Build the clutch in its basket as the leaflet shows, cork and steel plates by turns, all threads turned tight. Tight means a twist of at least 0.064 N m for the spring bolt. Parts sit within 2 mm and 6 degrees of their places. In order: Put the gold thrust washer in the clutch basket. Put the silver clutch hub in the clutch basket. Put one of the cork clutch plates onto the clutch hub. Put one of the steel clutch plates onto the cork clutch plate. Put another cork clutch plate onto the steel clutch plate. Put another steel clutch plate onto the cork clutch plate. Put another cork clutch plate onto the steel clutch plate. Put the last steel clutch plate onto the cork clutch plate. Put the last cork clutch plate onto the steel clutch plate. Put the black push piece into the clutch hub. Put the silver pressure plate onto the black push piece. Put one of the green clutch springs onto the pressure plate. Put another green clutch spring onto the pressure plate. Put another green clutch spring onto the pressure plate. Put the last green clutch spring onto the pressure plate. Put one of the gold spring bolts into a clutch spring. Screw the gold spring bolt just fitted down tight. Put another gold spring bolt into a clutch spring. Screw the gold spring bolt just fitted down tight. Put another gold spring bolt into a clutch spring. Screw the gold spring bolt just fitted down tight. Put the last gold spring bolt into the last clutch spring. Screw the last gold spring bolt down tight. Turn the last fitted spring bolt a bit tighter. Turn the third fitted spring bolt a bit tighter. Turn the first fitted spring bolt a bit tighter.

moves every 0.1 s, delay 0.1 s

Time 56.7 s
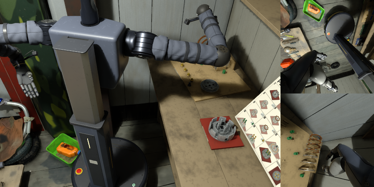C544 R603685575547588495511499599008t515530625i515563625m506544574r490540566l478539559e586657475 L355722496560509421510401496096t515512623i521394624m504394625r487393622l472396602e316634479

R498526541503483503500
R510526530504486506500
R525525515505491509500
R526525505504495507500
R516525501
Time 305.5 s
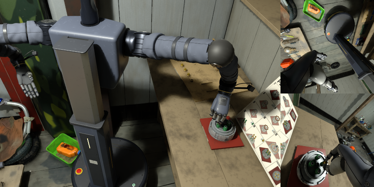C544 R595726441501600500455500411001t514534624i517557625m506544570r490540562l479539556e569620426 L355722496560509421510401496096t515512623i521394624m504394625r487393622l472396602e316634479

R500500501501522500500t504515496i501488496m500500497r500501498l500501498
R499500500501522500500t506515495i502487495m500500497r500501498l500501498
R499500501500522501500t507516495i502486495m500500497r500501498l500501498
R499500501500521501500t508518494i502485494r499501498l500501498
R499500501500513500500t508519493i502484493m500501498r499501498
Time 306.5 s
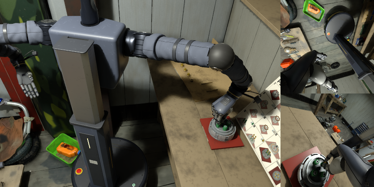C544 R595726440500600500417500444000t516536624i517555625m506545563r490542557l478542552e569623425 L355722496560509421510401496096t515512623i521394624m504394625r487393622l472396602e316634479

R499500502500499500500t500504499i500496499r500500499
R499500502500494500500t500499500i500501500r500499500
R499500502500476500500t500498500i499502500r500500501e499497500
R500500501501457500500t500497500i499504500
R500500501500448500500t499496500i499504500e496489499
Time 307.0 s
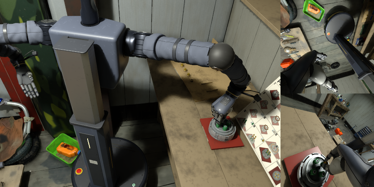C544 R595726441500600500433500426002t516534624i516558625m506545563r490542557l478542552e569621426 L355722496560509421510401496096t515512623i521394624m504394625r487393622l472396602e316634479

R500500500500447499500i500503500
R501500500500447499500
R500499500500450500500i500501500m500500501r500499501l500499501e491483498
R499499501500469500500i499502500m500498504r500500502l500498503
Rt500499500m500499503r500497504l500500503
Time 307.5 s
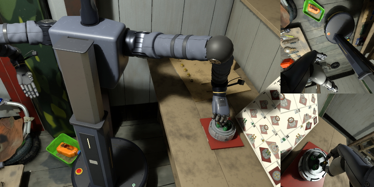C544 R595726441500600501516501401007t516531624i516561625m506545563r490542558l478542552e566615425 L355722496560509421510401496096t515512623i521394624m504394625r487393622l472396602e316634479

R500500500500499500500i499502500m500499507r500497504l501499504
Rm500500505r500498504
R501500500500501500500t499505500i500496500m500500507r500501505l501498504
R500500500500507500500
R500500500500515500500t500505500i501495500r500501502
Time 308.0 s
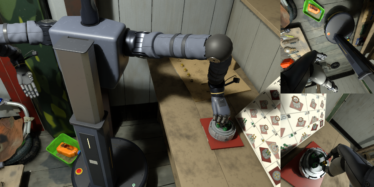C544 R595726441500600501523501403005t515532624i515562625m506543573r490540565l479539558e565614425 L355722496560509421510401496096t515512623i521394624m504394625r487393622l472396602e316634479

R500501500500528500500t500499500i500495500l500500501e505512500
R500501500500537500500t500499500i500495500
R500500500500526500500t501508498i501495498m500500499r500500499
R500500501500510500500t501510497i501494497m500500497r500500498l500500498
Rt501511497i501492497r500500497l501500497
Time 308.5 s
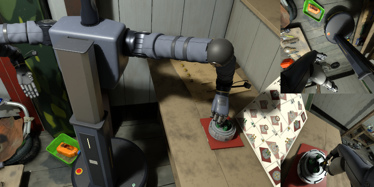C544 R595726441501600501477501403002t515534624i516557625m506543574r490540566l478539560e568618425 L355722496560509421510401496096t515512623i521394624m504394625r487393622l472396602e316634479

R500500500500502500500t501510497i502491497m500500497r500500497
R500500500500508500500t501511497i502489496m500500497r500500497l501501498
R500500500500514500500t501512497i502488496m500500497r500500497l500501498
R500500500500518500500t501513496m500500497l500501498
R500500500500519501500t503515495i502487495m500500497r500501498l500501498e501507498
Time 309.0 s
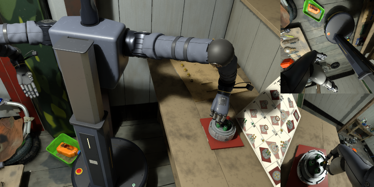C544 R595726441501600500461501408000t514535624i516557625m507544569r490540561l479540555e568620426 L355722496560509421510401496096t515512623i521394624m504394625r487393622l472396602e316634479

R500500500500519501500t504516495i502486495m500500497r500501498l500501498
R499500500500519500500t505517494i502485494r500501498l500501498
R499500500500519500500t506518494i502484494m500501498r500501498
R499500501500519500500t507519493m500501498r500501498l500500498
R499500501501519500500
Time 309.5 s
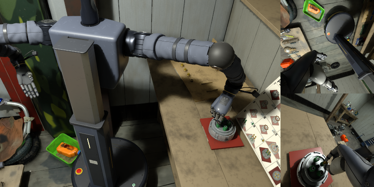C544 R595726441500600500430500428000t511535624i516556625m507544565r490542558l478541553e569622426 L355722496560509421510401496096t515512623i521394624m504394625r487393622l472396602e316634479

R499500501501517500500t509520493m500500498r499501498l500500499
R499500501500511500500
hold
hold
R499500502501499500500t502513495i502488495
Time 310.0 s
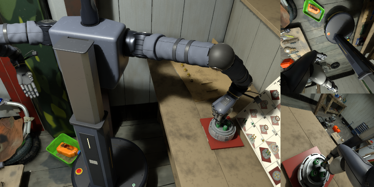C544 R595726440500600500417500444000t516537624i516556625m507545563r489543556l478541551e569623425 L355722496560509421510401496096t515512623i521394624m504394625r487393622l472396602e316634479

R499500502501494500500t501504499i501496499e499502498
R499500502500476500500t500499500i500501500
R500500501500457500500t500498500i500502500
R500500501500449500500t499497500i499503500e496489499
R500500501500447499500t498496500i499504500
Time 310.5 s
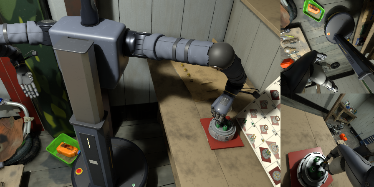C544 R595726441500600500449500414002t518534624i516558625m507545563r489543556l478541551e568620426 L355722496560509421510401496096t515512623i521394624m504394625r487393622l472396602e316634479

R500500500500446499500t498496500i499505500m500499505r500498504l500499502
R500500500500450500500i499505500m500499504r500499504l501498505e491484497
R499500501500470500500m500499508r500500505l501499504
R500499501500490500500i500501500r500499505
Rm499501504r500499505l500500502
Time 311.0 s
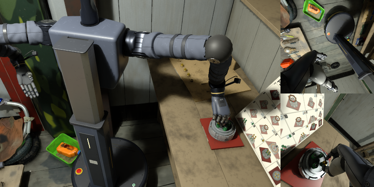C544 R595726441500600501524501403009t515530624i515565625m507543570r490542561l478540555e565614425 L355722496560509421510401496096t515512623i521394624m504394625r487393622l472396602e316634479

Rm499500502r501499503
R500500500500501500500t499505500i500496500m500500503r500500502l501499504
R499500499500507500500i500495500
R500500499500514500500t500505500i501495500r500500501
R500501499500521500500t500500499i501495500
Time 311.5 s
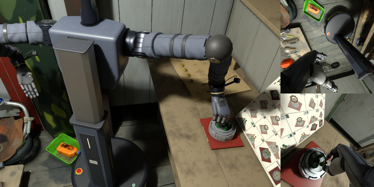C544 R595726441500600501520501402005t515532625i515562625m506543574r490540566l479539559e565614425 L355722496560509421510401496096t515512623i521394624m504394625r487393622l472396602e316634479

R500501499500526500500t500500499i500495500
R500500499500528500500t501502500i500499500e504511500
R500500500500526500500t501510498i501494498m500500499r500500499l500500499
R500500501500516500500m500500497r500500497l500500498
R500500500500506500500t501510498i501494498l500500497
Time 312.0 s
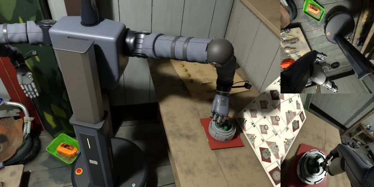C544 R595726441500600501471501404002t514533624i516557625m507543574r490540566l479539559e568619425 L355722496560509421510401496096t515512623i521394624m504394625r487393622l472396602e316634479

R500500499500502500500t502510497i501493497m500500497r500500497
Rt502511497i501491497m500500497r500500497l501501498
Rt502512496m500500497l501501498
Rt503513496i502490496m500500497r500501498
R500500500t503514496i502489496m500500497r500501498l500501498
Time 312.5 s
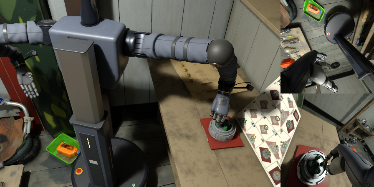C544 R595726441501600501468501405001t514534624i516556625m507544569r490540561l479540555e568619425 L355722496560509421510401496096t515512623i521394624m504394625r487393622l472396602e316634479

Rt503515495i502488495r500501498
R500500500500502500500t503517495i502487495m500501498r500501498l500501498
R500500500500509500500t503518494i502485494m500501498r499501498
R500500500500516500500
R500501500500519500500t504520493i503484494m500500498r500501498l500501498
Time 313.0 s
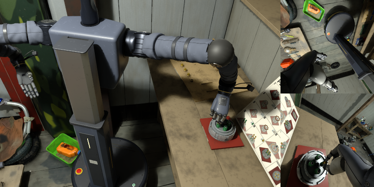C544 R595726441501600500459501409001t513535624i516556625m507545565r490542558l479541553e568620426 L355722496560509421510401496096t515512623i521394624m504394625r487393622l472396602e316634479

R500500500500518500500e501507498
R499500500500511500500
R499501500501504500500
Rt508519493m500500499
R500500500
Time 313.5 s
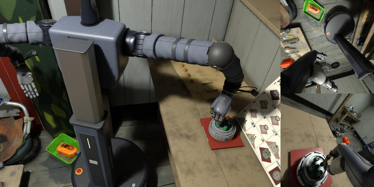C544 R595726441501600500441501420000t511535624i517555625m507545564r490543557l478542551e569622425 L355722496560509421510401496096t515512623i521394624m504394625r487393622l472396602e316634479

hold
R500500500500503500500
R500500500500506500500
R500501500500507500500
R500501500500506500500t510520493r499501499
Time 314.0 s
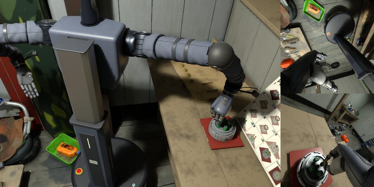C544 R595726441501600500435501424000t511535624i517555625m507545563r490543557l478542551e569622425 L355722496560509421510401496096t515512623i521394624m504394625r487393622l472396602e316634479

R500500500500504500500
hold
hold
R500501500500489500500t511527488i503478489
R500501500500478500500t512529487i504477488
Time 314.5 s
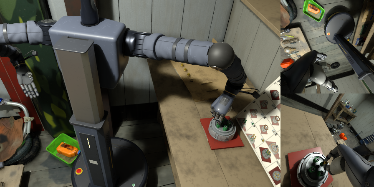C544 R595726441501600500434501425000t511535624i517555625m507545563r489543556l478542551e569622425 L355722496560509421510401496096t515512623i521394624m504394625r487393622l472396602e316634479

R500500500500477500500i504477488
R500500500500481500500e497498497
R500500500500489500500
hold
hold
